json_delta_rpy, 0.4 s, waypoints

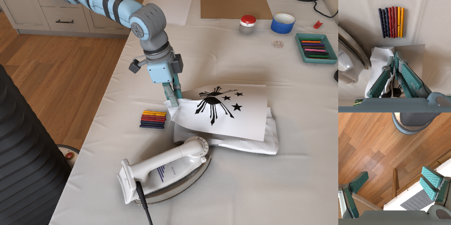R 454 -212 151, 0 0 -100, 0 100 0, 120. L 395 500 89, 21 14 -97, -69 73 -4, 2. Camera 765 211 585, -53 38 -76, 61 79 -2

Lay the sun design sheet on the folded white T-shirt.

{"right": {"position": {"x": 0.0, "y": 0.3, "z": -0.1}, "rotation": {"roll": 0.1, "pitch": 0.1, "yaw": 0.0}}, "left": {"position": {"x": 24.4, "y": 12.3, "z": -45.9}, "rotation": {"roll": 3.9, "pitch": 1.4, "yaw": 0.4}, "grip": 0.04}}
